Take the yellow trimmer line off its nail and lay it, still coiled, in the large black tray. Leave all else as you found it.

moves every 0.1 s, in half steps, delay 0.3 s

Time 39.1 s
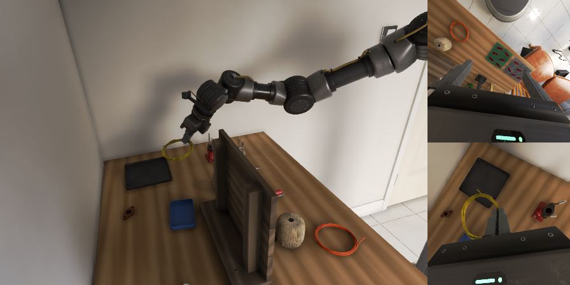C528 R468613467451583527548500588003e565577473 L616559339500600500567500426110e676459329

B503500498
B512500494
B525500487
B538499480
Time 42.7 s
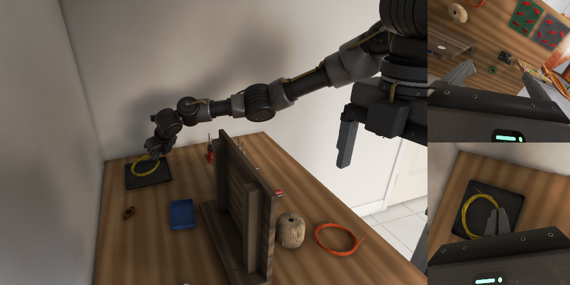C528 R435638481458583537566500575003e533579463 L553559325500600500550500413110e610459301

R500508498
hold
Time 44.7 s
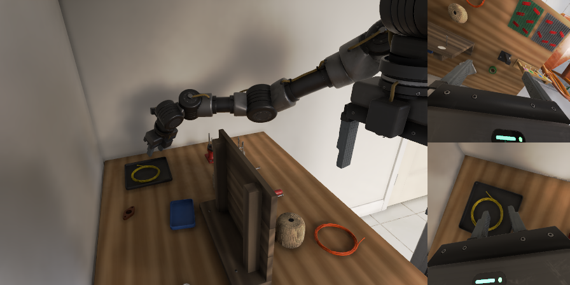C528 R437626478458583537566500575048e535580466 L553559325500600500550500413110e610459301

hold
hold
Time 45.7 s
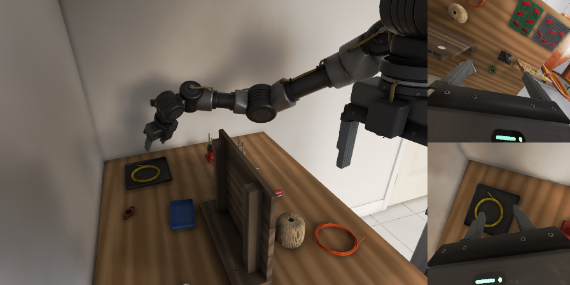C528 R438621477458583537566500575060e535580465 L553559325500600500550500413110e610459301

done
